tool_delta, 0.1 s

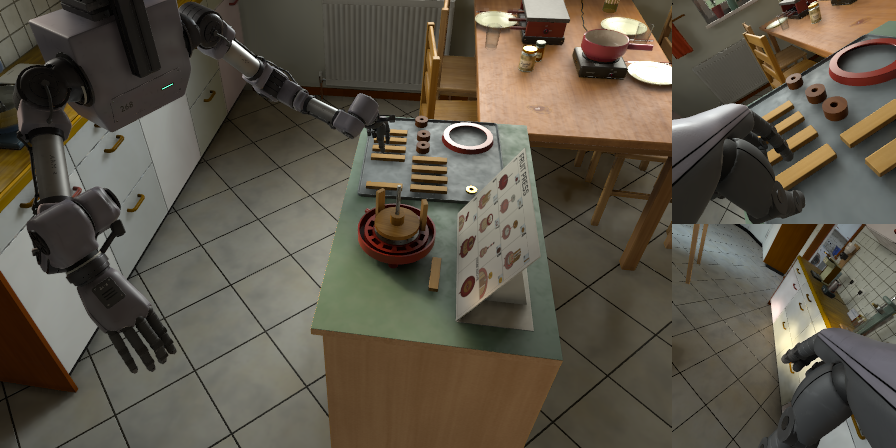R -347 747 548, 0 100 0, 78 0 -62, 96, tips 15 -12 123, 26 105 124, 5 106 125, -16 106 122, -40 102 103. L 133 1037 1528, 18 98 -6, -23 -2 -97, 21, tips 15 -22 125, 23 -71 126, 5 -44 74, -11 -40 66, -27 -38 59. Base. Camera 1929, -2 67 74, 100 3 0

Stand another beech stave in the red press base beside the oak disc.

R500500500500500500500 L474443514503503486501t500500500i500500500m500500500r500500500l500500500 B500500500
